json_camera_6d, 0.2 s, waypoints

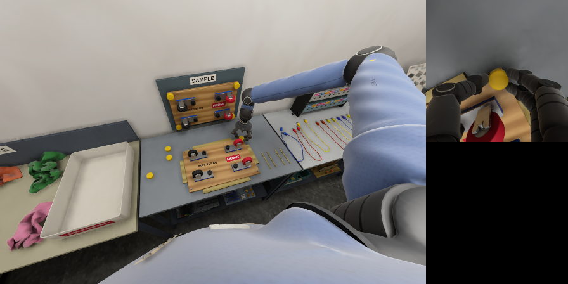R 208 -35 1048, 6 54 84, 97 18 -18, 30, tips 0 -26 176, 15 26 177, -15 27 177. Camera 856, 0 -61 -79
{"arm": {"position": [0.208, -0.035, 1.048], "rotation": [0.244, -0.822, 0.515, 0.968, 0.176, -0.177], "gripper": 0.030, "thumb": [0.000, -0.026, 0.176], "index": [0.015, 0.026, 0.177], "middle": [-0.015, 0.027, 0.177]}}

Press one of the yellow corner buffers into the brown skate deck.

{"arm": {"position": [0.208, -0.034, 1.049], "rotation": [0.244, -0.824, 0.512, 0.968, 0.177, -0.176], "gripper": 0.015, "thumb": [0.000, -0.015, 0.172], "index": [0.015, 0.016, 0.175], "middle": [-0.015, 0.017, 0.174]}}
